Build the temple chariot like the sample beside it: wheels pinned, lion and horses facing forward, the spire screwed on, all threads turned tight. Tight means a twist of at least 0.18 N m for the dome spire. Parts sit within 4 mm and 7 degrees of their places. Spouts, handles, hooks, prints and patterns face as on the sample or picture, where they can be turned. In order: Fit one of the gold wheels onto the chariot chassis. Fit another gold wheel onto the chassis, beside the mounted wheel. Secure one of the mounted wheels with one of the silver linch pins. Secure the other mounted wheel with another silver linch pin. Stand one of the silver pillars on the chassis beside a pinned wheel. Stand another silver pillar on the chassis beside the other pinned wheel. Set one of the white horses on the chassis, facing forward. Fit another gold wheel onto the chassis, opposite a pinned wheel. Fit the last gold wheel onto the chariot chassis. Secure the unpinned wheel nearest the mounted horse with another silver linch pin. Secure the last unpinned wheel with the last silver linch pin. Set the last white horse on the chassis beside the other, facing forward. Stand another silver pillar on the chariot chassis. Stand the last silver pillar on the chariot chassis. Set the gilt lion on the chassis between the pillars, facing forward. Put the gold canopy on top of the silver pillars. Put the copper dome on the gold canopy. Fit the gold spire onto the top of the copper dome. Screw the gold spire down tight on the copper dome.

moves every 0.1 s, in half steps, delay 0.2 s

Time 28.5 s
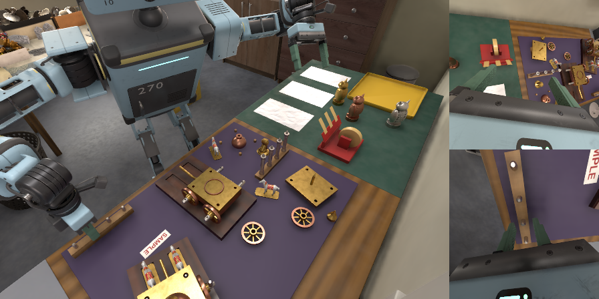C544 R407648325501600499581499442032e336587357 L565591432518575437413482454110e561587534

hold
hold
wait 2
R500500500501500498478
hold
R500500500498500499500
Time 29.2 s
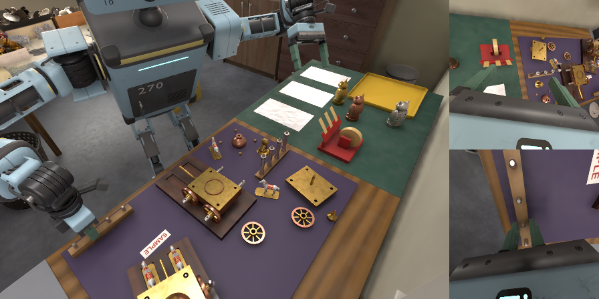C544 R407650325501600499581499442022e336587357 L565591432518575437413482454110e561587534

hold
R500494500
R500482500
R500472500
R500466500
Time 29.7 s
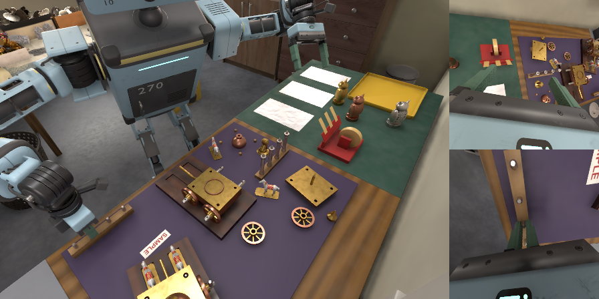C544 R407649325501600499581498442009e336587357 L565591432518575437413482454110e561587534

R515466505
R543468513502502501500
R569472523502504501500
R584478527e563492467
R592480531500504500500
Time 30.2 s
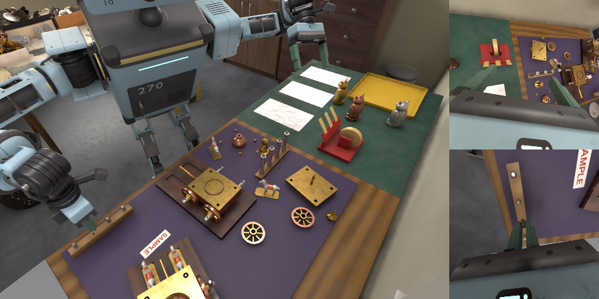C544 R411641326501600499581498442009e339586355 L565591432518575437413482454110e561587534

R595482532
R595484532500504500500
R596484530500504500500
R596484530500504500500e592490482
R595486532500504500500e594488488
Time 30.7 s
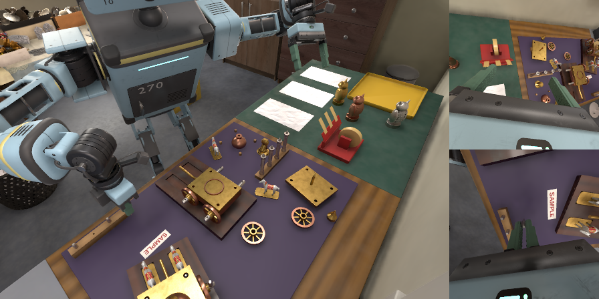C544 R435635334501600500579499439009e359585347 L565591432518575437413482454110e561587534

R592488531500504500500e591492493
R583494529e584496499
R569498523500502500500
R548510515
R527514508
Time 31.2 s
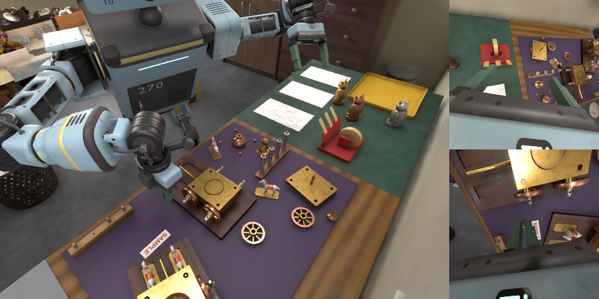C544 R460632343500600500577500436009e383583344 L565591432518575437413482454110e561587534

hold
R502500501
hold
hold
R502504501
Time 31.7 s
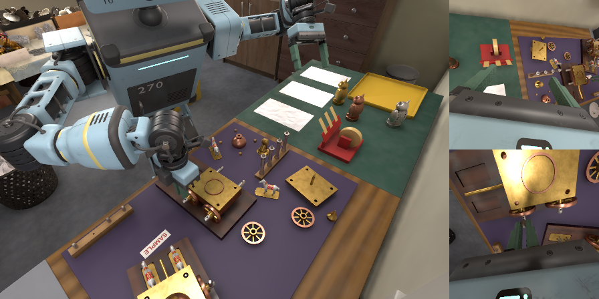C544 R467634345500600500576500436009e391584344 L565591432518575437413482454110e561587534

R502508501
R502508501
R500506500
R500504500
R500504500
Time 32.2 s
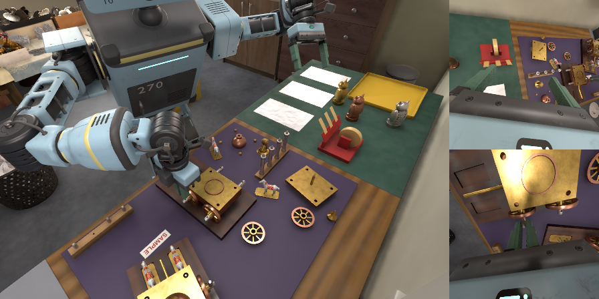C544 R468635345500600500576500436009e391584344 L565591432518575437413482454110e561587534

R500504500
R500506500
R500514500
R499522502
R500520500
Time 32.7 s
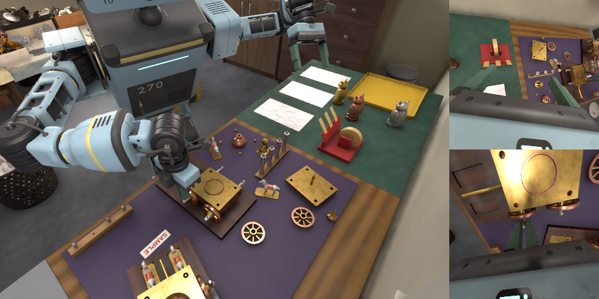C544 R468636345500600500576500436009e391585344 L565591432518575437413482454110e561587534

R500512500
R500506500
hold
hold
R500500500500500500512
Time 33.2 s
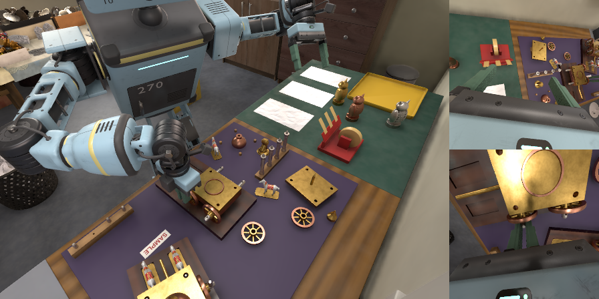C544 R468640345500600500576500436009e391587345 L565591432518575437413482454110e561587534

hold
hold
hold
R500498500
R500482500
R496464498
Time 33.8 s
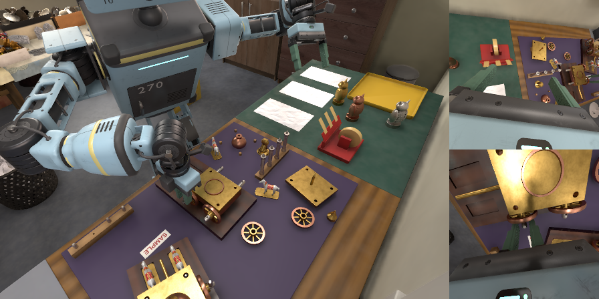C544 R468640345500600500576500436021e391587345 L565591432518575437413482454110e561587534

R471466487
R444480474500498500500
R421496466e420492497
R411504464500498500500
R410508461500496500500
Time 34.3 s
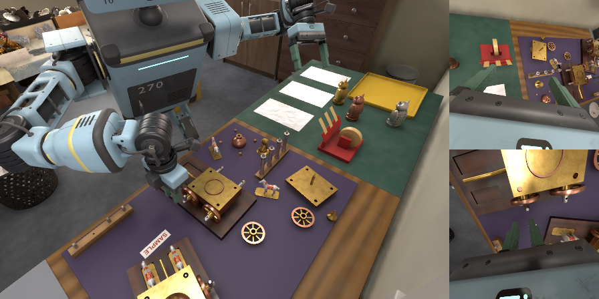C544 R459634342500600500577500436021e385584344 L565591432518575437413482454110e561587534

R410508461
R408512460500498500500
R408512460500496500500e418498520
R408512460
R409512463500498500500
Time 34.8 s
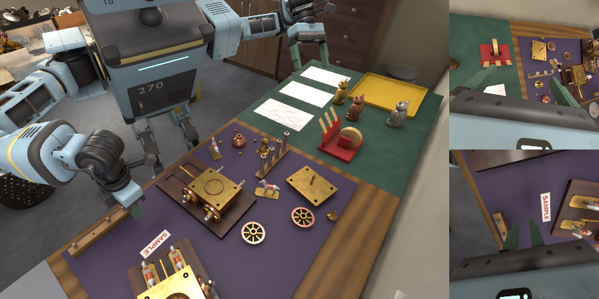C544 R435636331501600500579499438021e361585346 L565591432518575437413482454110e561587534

R410514461500498500500
R412514462
R415514464499498502500
R425516468499496502500
R443520476
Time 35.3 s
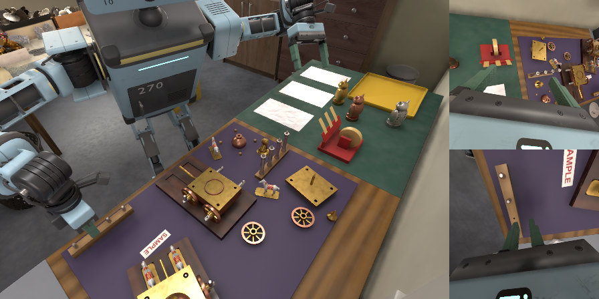C544 R410640321501600500580499440021e342585353 L565591432518575437413482454110e561587534

R464520483
R482512492
hold
hold
hold
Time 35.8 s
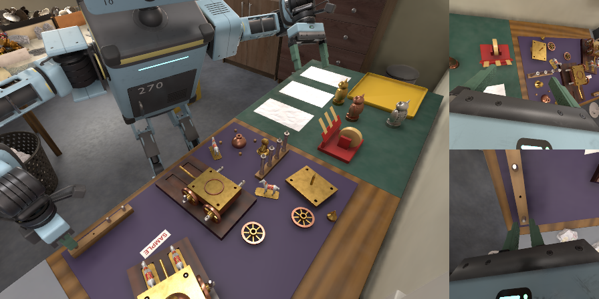C544 R399644316500600499581500441021e334586358 L565591432518575437413482454110e561587534

R502514501498506499500e500496500
R503528499499512497500
R500530500500510500500
R500524500
R500512500
hold
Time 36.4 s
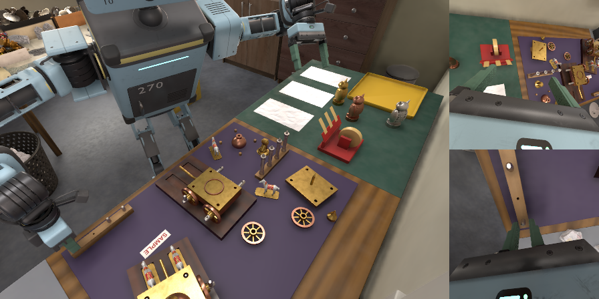C544 R399648316501600499577499437021e334587358 L565591432518575437413482454110e561587534

hold
hold
R500500500500500500479
hold
hold
hold
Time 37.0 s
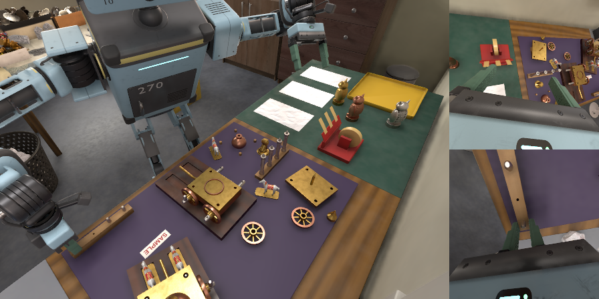C544 R399650316500600499577499436020e334587358 L565591432518575437413482454110e561587534

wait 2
R501492498
R501482498
R502472501
R502466501
R516466503
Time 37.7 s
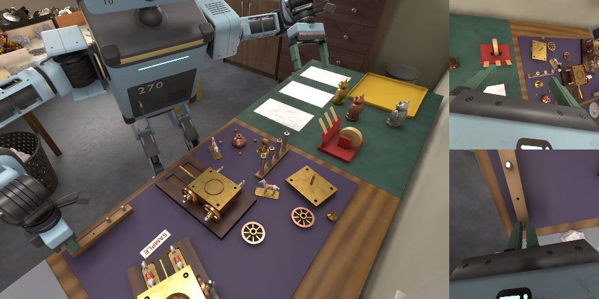C544 R399648316500600499577499436009e334587358 L565591432518575437413482454110e561587534

R543470506
R571476513
R589480516e559494467
R596484517e570496466
R598486516500502500500e577494467
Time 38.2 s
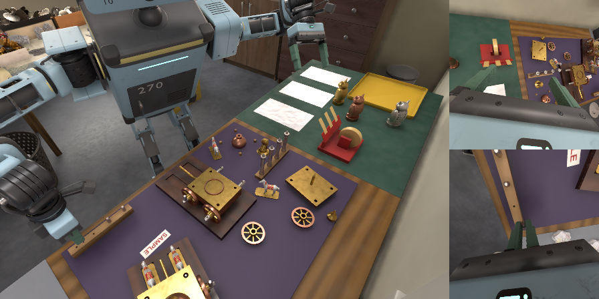C544 R408640317500600499577499436009e340585355 L565591432518575437413482454110e561587534

R599488519
R599486519
R600486517
R600488517
R597490518
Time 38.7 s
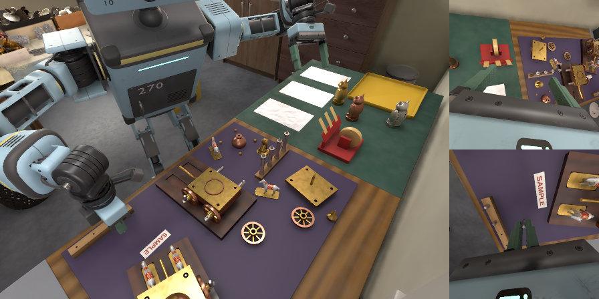C544 R434636322500600499577499436009e361584346 L565591432518575437413482454110e561587534

R597490518e592492496
R599490519e594488501
R599490519e596490506
R594494516e594494512
R587496516
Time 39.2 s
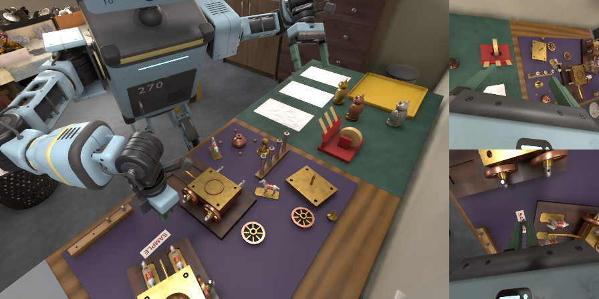C544 R461633327500600499577499436009e386583344 L565591432518575437413482454110e561587534

R571502513498502499500
R550510510
R529512504
hold
hold
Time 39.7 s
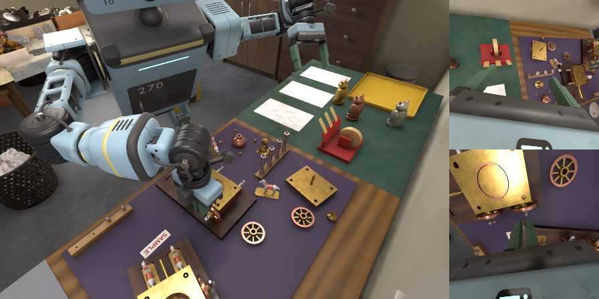C544 R482633331500600499576499435009e407582348 L565591432518575437413482454110e561587534

hold
R500500500
R502502501
R502506501
R502508501
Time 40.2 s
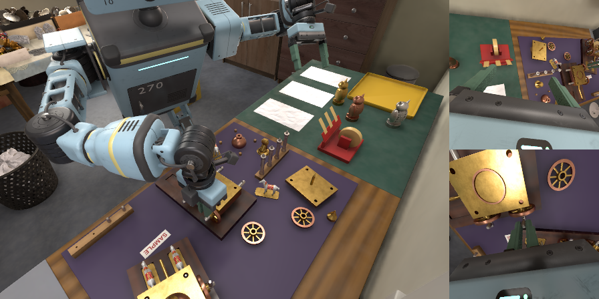C544 R484634331500600499576499435009e408583348 L565591432518575437413482454110e561587534

R502506501
R499504502
hold
R500504500
R501504498
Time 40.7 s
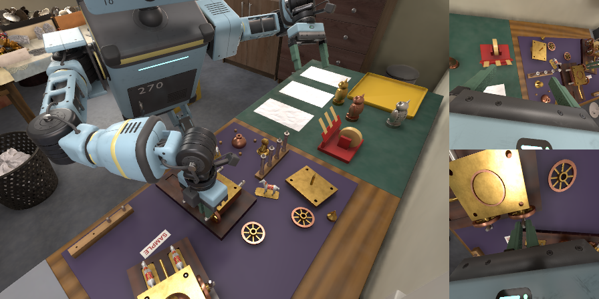C544 R484635331500600499576499435009e409584349 L565591432518575437413482454110e561587534

R500510500
R500520500
R500524500
R500518500
hold
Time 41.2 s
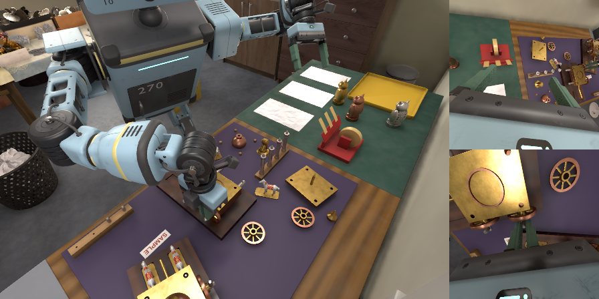C544 R484638331500600499576499435009e409585349 L565591432518575437413482454110e561587534

hold
hold
R503500499500500500519
hold
hold
hold
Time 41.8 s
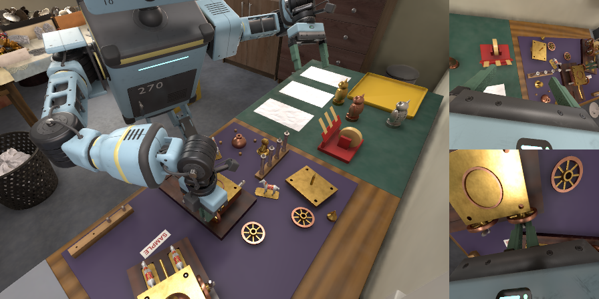C544 R484640331500600499576499435009e409586349 L565591432518575437413482454110e561587534

R497490501
R497472501
R507454508501506498500
R522446523501516494500e510470502
R539452544502524490500
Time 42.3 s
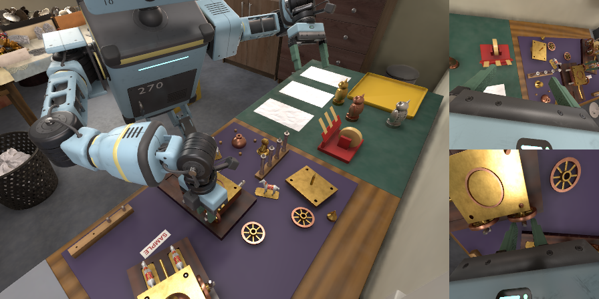C544 R484637331500600499576499435028e408585349 L565591432518575437413482454110e561587534

R553466562503528488500
R564480573505530489500
R567484575505532489500
R567488575505530489500e541496521
R566492576508530488500e545494523
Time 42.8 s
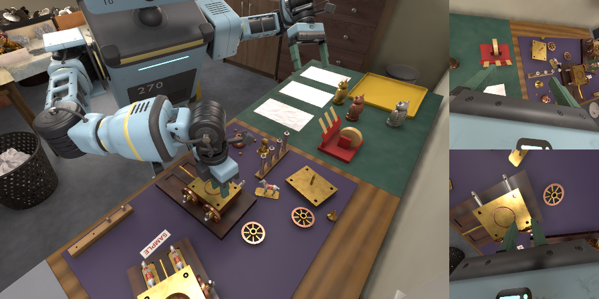C544 R495626344509600500560495420028e414581351 L565591432518575437413482454110e561587534

R565494575508530488500
R565496575508530488500
R564498573509530491500
R560500567509528491500
R549506555506522492500
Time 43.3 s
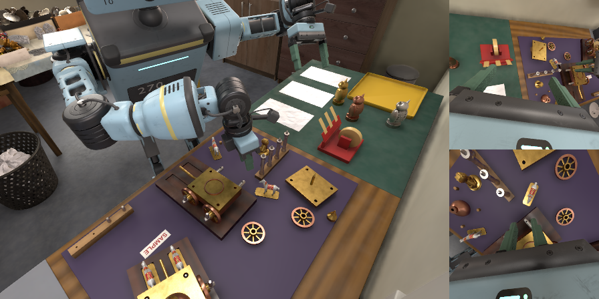C544 R513624365520598503534496406028e426581357 L565591432518575437413482454110e561587534

R535514538505516494500
R521516521504508495500
hold
R502502501
hold
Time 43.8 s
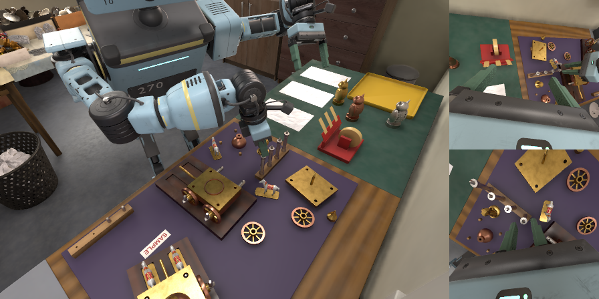C544 R525626377526596504516500401028e435583364 L565591432518575437413482454110e561587534

hold
R500514500500506500500e498502499
R502528501500512500500e500506500
R502536501
R504532502
R502524501500502500500
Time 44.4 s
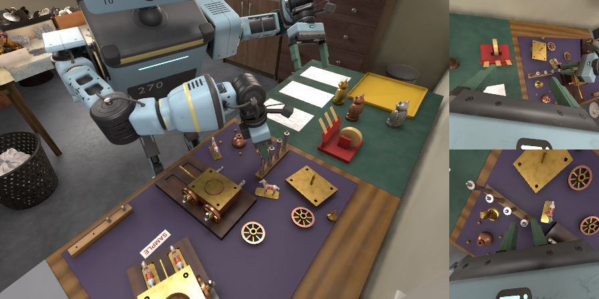C544 R525629378527596503512500401028e435584364 L565591432518575437413482454110e561587534

R502516501
R502510501500500500500
hold
hold
hold
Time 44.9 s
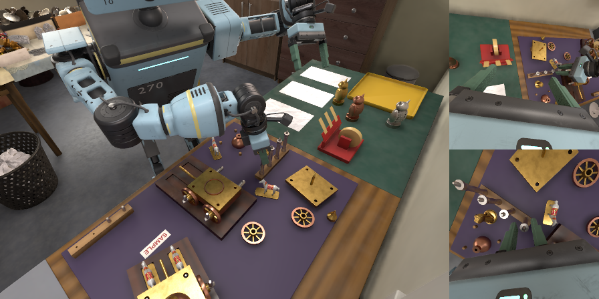C544 R526635378527596503510500401028e435587364 L565591432518575437413482454110e561587534

R498498499500500500472
hold
R500500500
hold
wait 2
R500492500
